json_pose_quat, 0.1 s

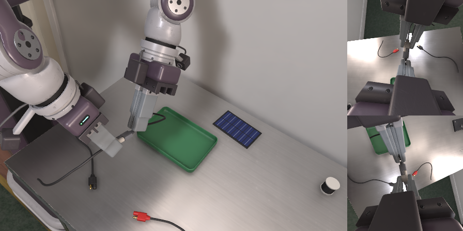R 480 -100 1002, 35 31 -89, 94 -16 31, 16. L 488 -33 1005, 15 -58 -80, -94 17 -30, 3. Camera 723 -283 1427, -35 55 -76, 79 60 7
{"right": {"position": [0.480, -0.100, 1.002], "rotation": [0.002, 0.723, 0.649, 0.238], "gripper": 0.016}, "left": {"position": [0.488, -0.033, 1.005], "rotation": [0.122, 0.573, -0.755, 0.293], "gripper": 0.003}}

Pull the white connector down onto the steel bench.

{"right": {"position": [0.479, -0.103, 1.002], "rotation": [0.006, 0.725, 0.648, 0.235], "gripper": 0.000}, "left": {"rotation": [0.123, 0.573, -0.755, 0.293], "gripper": 0.000}}
